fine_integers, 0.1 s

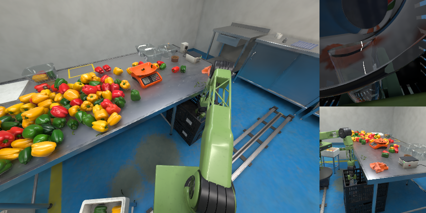R 821 -249 397, 10 -14 -99, -81 -59 0, 21. Base. Camera 20 198 1449, 68 3 -73, 4 -100 0
82073,-24900,39704,27259,-13842,2352,2070,0,0,0

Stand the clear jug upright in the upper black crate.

82364,-25035,39382,27187,-13805,2410,139,5,-4,-4
